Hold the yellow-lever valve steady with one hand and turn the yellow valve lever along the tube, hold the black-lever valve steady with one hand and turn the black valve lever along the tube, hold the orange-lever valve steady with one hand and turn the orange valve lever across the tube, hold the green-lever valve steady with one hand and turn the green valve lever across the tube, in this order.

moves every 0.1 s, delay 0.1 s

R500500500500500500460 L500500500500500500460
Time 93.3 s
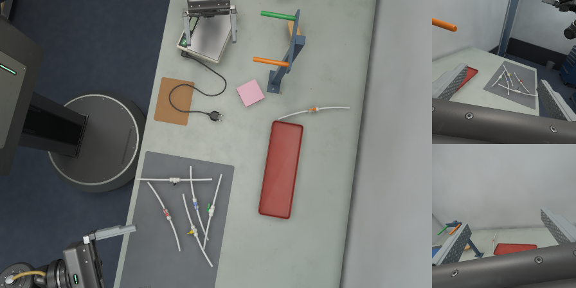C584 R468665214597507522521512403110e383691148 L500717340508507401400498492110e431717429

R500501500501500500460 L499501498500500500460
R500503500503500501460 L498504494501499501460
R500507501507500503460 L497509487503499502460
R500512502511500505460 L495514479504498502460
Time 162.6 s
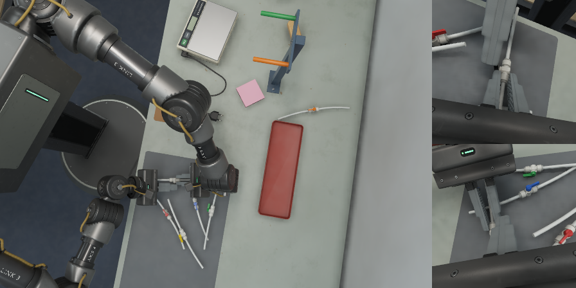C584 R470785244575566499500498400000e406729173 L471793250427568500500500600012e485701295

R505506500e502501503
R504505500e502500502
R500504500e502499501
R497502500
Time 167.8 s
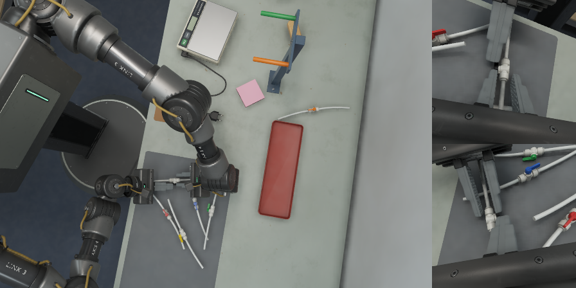C584 R465791244575566499500498400000e413723176 L471792250427568500500500600022e485701295

R497494500 L501493500
R493486500 L503485500
R488474500 L506473500
R485466501 L507465500
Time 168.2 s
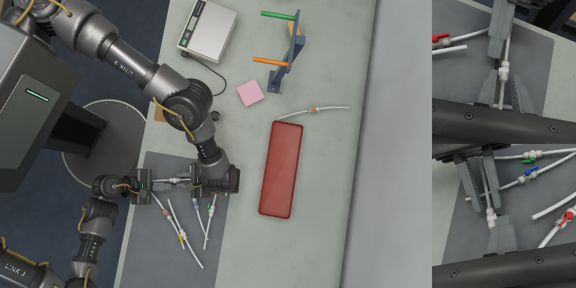C584 R463788244575566499500498400000e413722175 L472789250427568500500500600022e486698295

R486461501 L507460500
R488463501e478517490 L505463500
R493472500e484514496 L503472500
R499481500e491509499 L501482500
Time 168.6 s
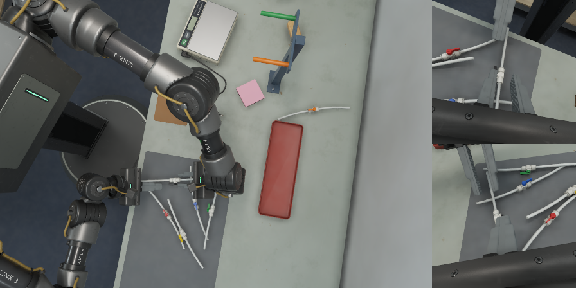C584 R458775245575566499500498400000e405726170 L474776250427569500500500600022e490687298

R502491500e495506500 L500492501
Re499501500
hold
hold
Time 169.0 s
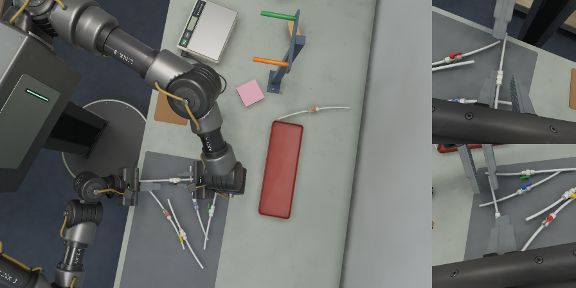C584 R458770245575566499500498400000e403729170 L474771250427568500500500600022e491683299

L500500500
hold
Re511489501
Re518482502
Re520479504
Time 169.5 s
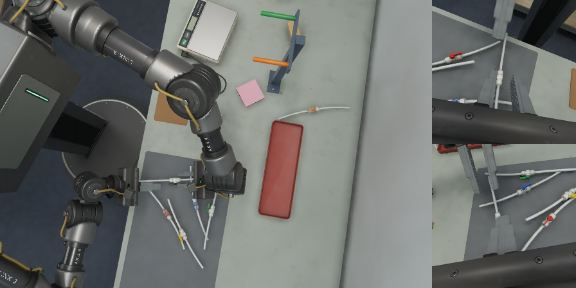C584 R458770245575566499500498400000e404728170 L474771250427568500500500600022e491683299

R500499499501500499522 L499499499500499499508
R500497494503500498500e509478493 L495495496500497498500
R499495491505499497500e504472488 L491492494500495497500
R498495491506499498500e510466489 L490493493500494497500
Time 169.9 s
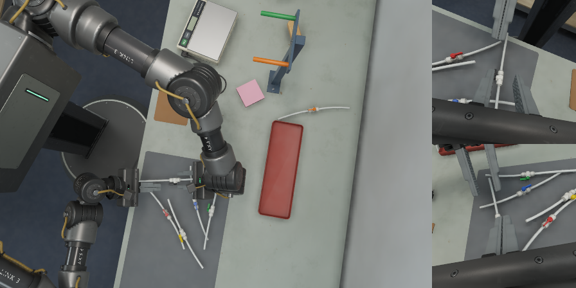C584 R458770244576565500500499400007e411719170 L474770250428569499498500600030e491683300

R498495491505499498500e511461493 L491494494499495497500
R498497495505498499500e497492495 L491496495499495497500
R499497492505499499500e479526493 L492495495500495498500
R498498486504500498500e474529490 L491495493500495498500
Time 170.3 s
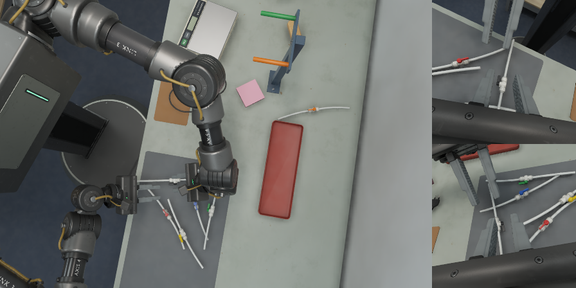C584 R459767241578562506502507400022e413707166 L470768247431572494491501600030e494681305

R500495483503500497500e482505486 L490495493500496498500
R502494481505500496500e483483478 L486494491499494497500
R502492473509499496500e471473467 L478493486499489495500e506497513
R501491464511499496500e455472459 L471492480498485494500e505500513
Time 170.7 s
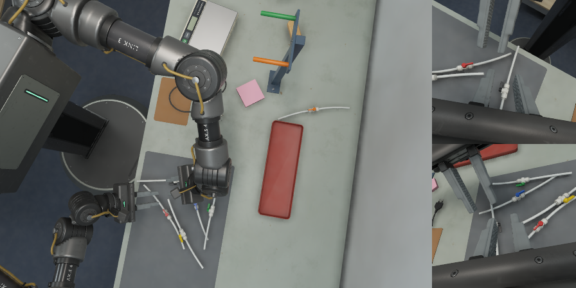C584 R458766235580559510503513401022e405711161 L466766244434574489485501599030e495680309

R498490457511499496500e446475460 L466491476498483493500e504504510
R498491455510500497500e444480466 L465493475497482494500e502508507
R500493455508500498500e446484473 L467495476496482495500e501510503
R503495455506501499500e450488479 L469497479495482496500
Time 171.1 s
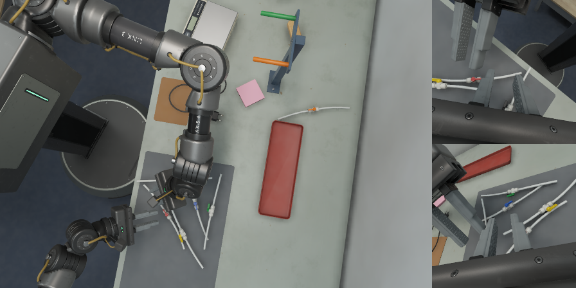C584 R458762220583553518504527404022e387702146 L454763236445579474464506593030e497681312

R504497455505502500500e458486484 L472498480495481496500
R504498454503503502500e469483489 L474499481494481497500
R503500454501503503500e477482492 L477500482494481498500
R504502453500504503500e483483494 L480500484493481498500
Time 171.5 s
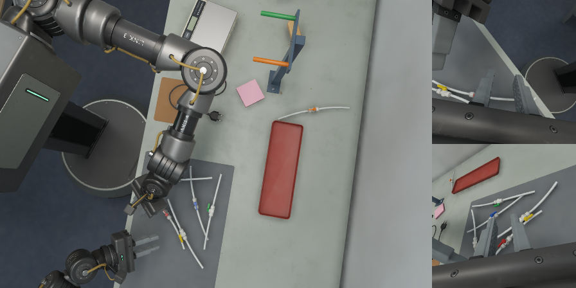C584 R460761202583552520502533406022e370696139 L442763227458580456442514581030e496686311

R505504454498506504500e484488495 L484501486492481499500
R506506454496507506500e489491497 L487501488491482500500
R507508454494508507500 L489501490491482501500
R507510457491509508500 L492500491490482502500
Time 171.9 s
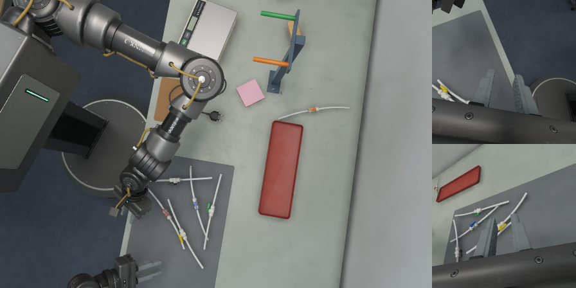C584 R461763184581557513494531405022e363691137 L436763221473575440424522562030e494693309

R506512460489511509500 L494500492489482502500
R506513466488511509500 L496499494489483503500
R506515472487511509500 L497499496488484504500
R505515478486511509500 L499498496487484504500
